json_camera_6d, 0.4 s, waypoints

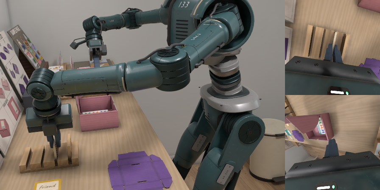R -177 -86 1365, 14 97 -21, -15 23 96, 0. L -240 130 946, -3 74 67, 98 -10 15, 6. Base. Camera 451, -5 -95 -30
{"right": {"position": [-0.177, -0.086, 1.365], "rotation": [-0.978, 0.102, -0.180, -0.152, 0.235, 0.960], "gripper": 0.000}, "left": {"position": [-0.240, 0.130, 0.946], "rotation": [-0.183, -0.659, 0.729, 0.983, -0.104, 0.153], "gripper": 0.006}, "base": [0.000, 0.000, 0.000]}

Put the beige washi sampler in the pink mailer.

{"right": {"position": [-0.177, -0.086, 1.365], "rotation": [-0.979, 0.101, -0.179, -0.151, 0.234, 0.960], "gripper": 0.000}, "left": {"position": [-0.241, 0.121, 0.943], "rotation": [-0.182, -0.660, 0.729, 0.983, -0.102, 0.152], "gripper": 0.000}, "base": [0.000, 0.000, 0.000]}
